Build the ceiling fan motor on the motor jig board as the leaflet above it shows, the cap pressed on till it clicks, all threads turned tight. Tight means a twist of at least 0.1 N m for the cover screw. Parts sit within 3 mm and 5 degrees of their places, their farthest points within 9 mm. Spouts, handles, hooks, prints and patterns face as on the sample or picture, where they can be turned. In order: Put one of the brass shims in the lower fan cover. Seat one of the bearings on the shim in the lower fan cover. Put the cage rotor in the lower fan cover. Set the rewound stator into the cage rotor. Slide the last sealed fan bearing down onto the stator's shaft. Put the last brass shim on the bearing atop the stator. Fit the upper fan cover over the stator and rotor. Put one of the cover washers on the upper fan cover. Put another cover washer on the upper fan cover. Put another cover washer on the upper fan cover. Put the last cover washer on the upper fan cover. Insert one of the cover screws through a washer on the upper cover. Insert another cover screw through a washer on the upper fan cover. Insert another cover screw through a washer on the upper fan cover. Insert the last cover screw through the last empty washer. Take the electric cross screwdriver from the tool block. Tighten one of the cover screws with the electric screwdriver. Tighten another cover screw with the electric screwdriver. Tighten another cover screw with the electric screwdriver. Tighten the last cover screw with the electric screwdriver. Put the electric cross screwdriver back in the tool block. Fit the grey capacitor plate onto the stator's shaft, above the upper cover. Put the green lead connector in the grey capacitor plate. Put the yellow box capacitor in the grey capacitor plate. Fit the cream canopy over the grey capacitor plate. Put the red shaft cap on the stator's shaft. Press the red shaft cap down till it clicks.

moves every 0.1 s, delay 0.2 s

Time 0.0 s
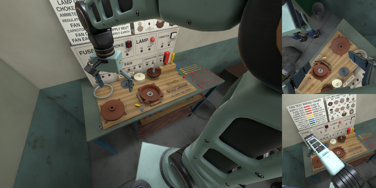C552 R469588328499600500402499519138e529502265

hold
R500497500
R500490500e500491500
R500483500e500482500
R500480500e500478500
R500483500e500480500
R500489500e500487500
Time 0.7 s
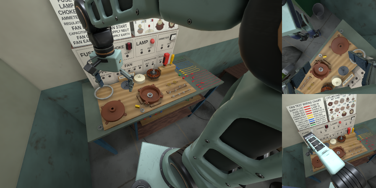C552 R469588328499600500402499519138e529503265

hold
hold
hold
hold
hold
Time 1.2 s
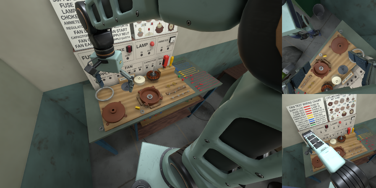C552 R469588328499600500402499519138e529501265

hold
hold
Re504501504
hold
hold
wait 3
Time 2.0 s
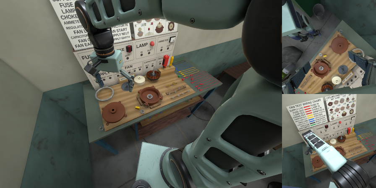C552 R469588328499600500402499519138e530502266

hold
B502498505
B505495518
B510490534
B514486548
B517482559
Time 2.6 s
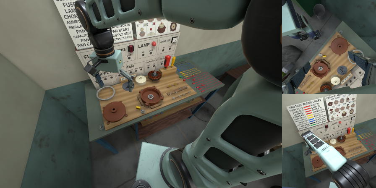C552 R469588328499600500402499519138e530502266

B520480566
B521480570
B520481568
B519482563
B516484553
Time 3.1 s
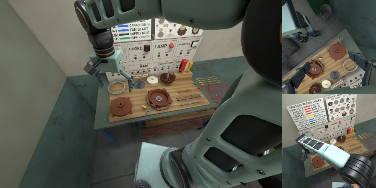C552 R469588328499600500402499519138e530502266

B512488541
B507493527
B503497511
B502496504
B504491506
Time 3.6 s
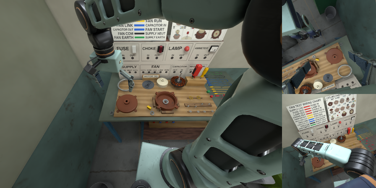C552 R469588328499600500402499519138e530502266

B507484511
B510477516
B512472521
B514469524
B515467525
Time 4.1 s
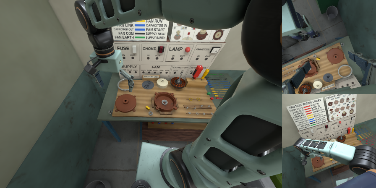C552 R469588328499600500402499519138e529502266

B516466525
B515467525
B514469524
B512473521
B510477517
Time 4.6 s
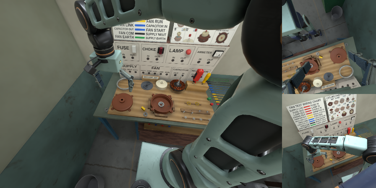C552 R469588328499600500402499519138e529502266

B508483513
B505489508
hold
hold
hold
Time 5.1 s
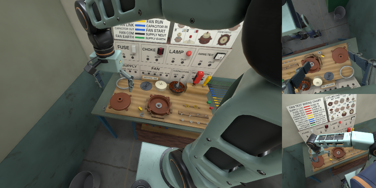C552 R469588328499600500402499519138e530502266

R503496501500501500500 B500499500
R510493502500502500500
R524500505500505500500
R536512508500507500460
R543520509500509500460
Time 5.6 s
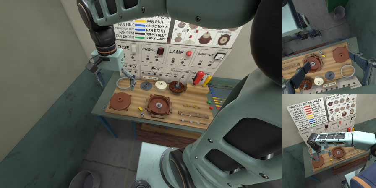C552 R472586329499600500402499521138e531501265

R547523510500510500460
R547524510500510500460
R546525510500510500460
R546526509500511499460
R546525509500511499460
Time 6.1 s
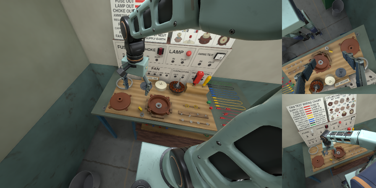C552 R499599335498600500408498540089e535500260

R545526510500510499471
R545526510500510499500
R545527510500510499500
R545526510501510499500
R545527510500510499500
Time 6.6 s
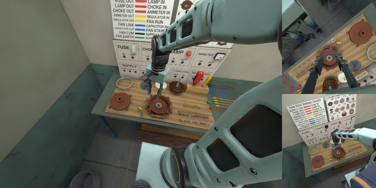C552 R524614340499600499418499557046e538501265

R545527510500510500500
R545528510501510500500
R545527509501510499500
R545527509500510499500
R545528510500511499500
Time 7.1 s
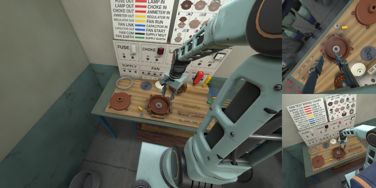C552 R546627345499600500429499571046e541503274

R544528510501511499500
R543528510501510499500
R544528510500510499500
R544529510500510499500
R544530510501510499500
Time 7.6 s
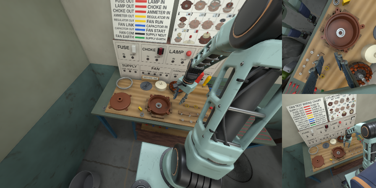C552 R571643350499600499445500583046e550509290

R542530509501510499500
R540530509501510499500
R535527508501509500500
R524521505501506500500
R513514503500503499500
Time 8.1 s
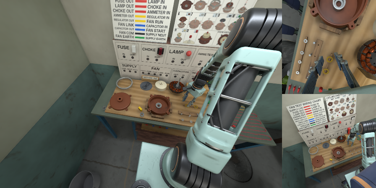C552 R594659355500600500461500592046e563522305

R505507502500502499500
R502503501
hold
hold
hold
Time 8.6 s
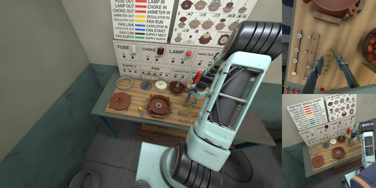C552 R600665357500600500466500594046e568528309

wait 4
R499500501
hold
hold
hold
R501506501
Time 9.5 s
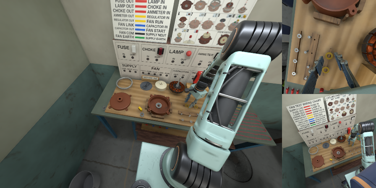C552 R599665357500600500466500594046e568528309

R502512501
R501514501
R500511500
R500507500
hold
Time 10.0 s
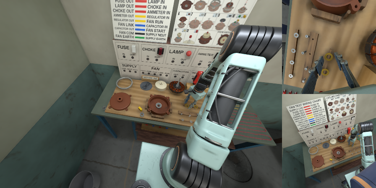C552 R600670357500600500466500594046e569531312

hold
R500499500501500500483
hold
R500500500500500500500
hold
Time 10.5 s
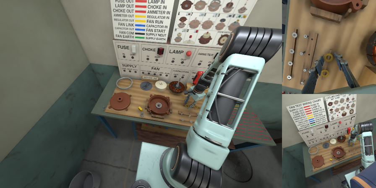C552 R600671357500600501466499594038e570531312

hold
hold
R500500500500500500494
hold
hold
hold
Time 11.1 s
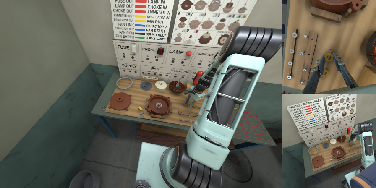C552 R600671357500600500466500594033e570531312

hold
R500494500
R498486500
R489479500500497500500
R477476500500495500500
R465477501499493500500
R457481501499492500500
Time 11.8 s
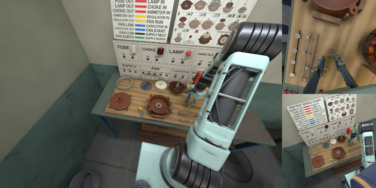C552 R598665357500600501465499594033e567527309

R453486501500492500500
R452490501500493500500
R452493502500493500500
R451494502500492501500
R452496501499492501500
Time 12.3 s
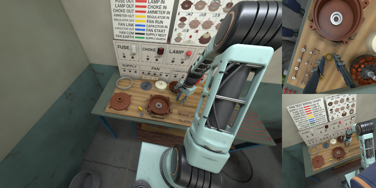C552 R572655358501600501451500587033e551518304

R452498501499492501500
R455502502500493500500
R460505502500494500500
R473507500500496501500
R487508500500497501500
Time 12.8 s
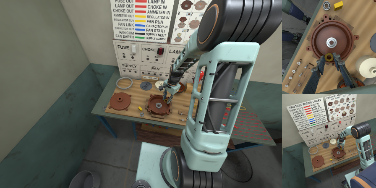C552 R549654359501600500440500580033e542516303

R495506500
R497502501
hold
R500500500
hold
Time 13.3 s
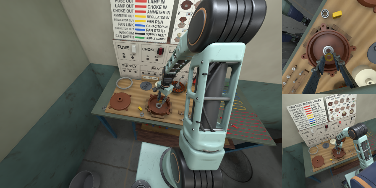C552 R541657359500600500436500577033e539518305

hold
hold
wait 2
R497508497
R494515495
R493517495
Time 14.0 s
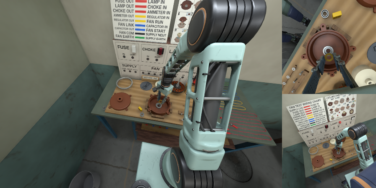C552 R541657359500600500436500577033e539518305

R495515496
R497513497
R499510499
R500505500
R500502500
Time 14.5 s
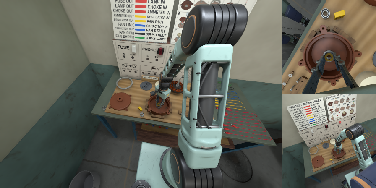C552 R538665356500600500436500577033e538521309

hold
hold
R500500500500500500510
R500500500500500500509
hold
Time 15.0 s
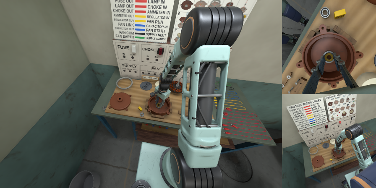C552 R538667356500600500436500577033e538522310

hold
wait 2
R500492500
R500484500
R498478498500499500500
R494476496500498500503
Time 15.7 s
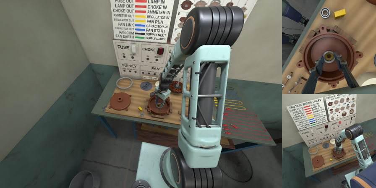C552 R538666356500600500436500577043e538521309

R481478490500496500500
R468481482500494500500
R459488477500493500500
R456494475500492500500
R456501475500492500500
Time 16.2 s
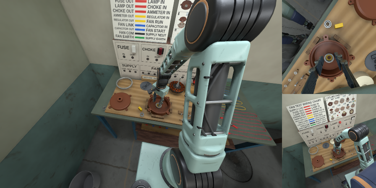C552 R528653351500600501431499572046e533512297

R457508476499492500500
R463517480499493500500
R470524484500493500500
R483522490500495501500
R493515496500497501500
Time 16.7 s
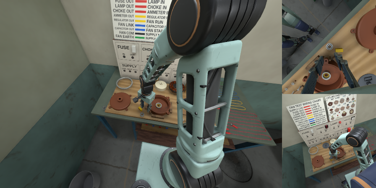C552 R507656339501600500422500562046e524512294

R499508500e502505509
R500504500
hold
hold
hold
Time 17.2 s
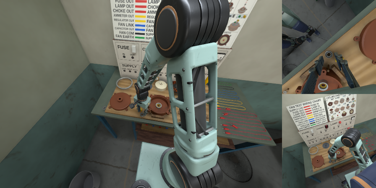C552 R502664337500600500419500558046e521516299

hold
hold
R500505500
R500509500
R500512500
R500512500
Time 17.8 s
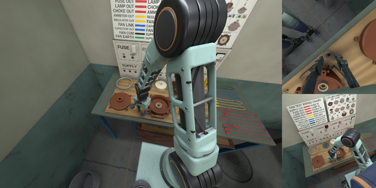C552 R502665337500600500419500558046e521516300

R500511500
R500508500
hold
hold
R500500499499500500485
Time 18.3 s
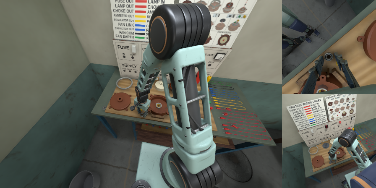C552 R503671337500600500419500558046e519520304

hold
hold
hold
hold
hold
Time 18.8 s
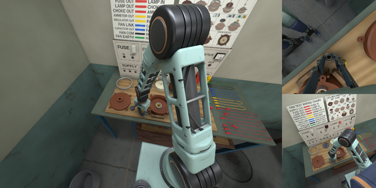C552 R502671336500600500419500558034e519520305

R500493500500500500495
R500484501500499500500
R502475501500497500500
R506469504500494500500
R516467510500491500500
R527467518500489500500
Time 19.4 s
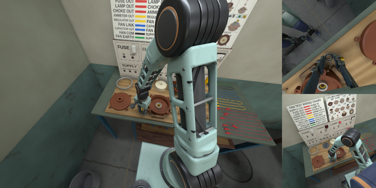C552 R504661337500600500416500554034e523514298

R536476523500488500500
R541485526500488500500
R543495527500488499500
R543501528500488499500
R540508526500489499500
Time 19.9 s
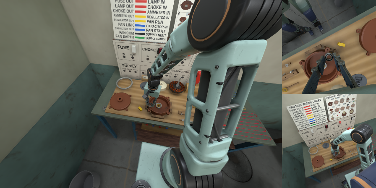C552 R521649348499600500407499537034e534511294

R535512522500490500500
R523513515500493500500
R512511508501495499500
R504507503
hold
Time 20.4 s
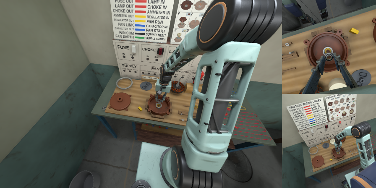C552 R538655359500600499402500519034e544517304

R500500500500500500500
hold
hold
R500500500
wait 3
R499505498
R499511495
R499516494
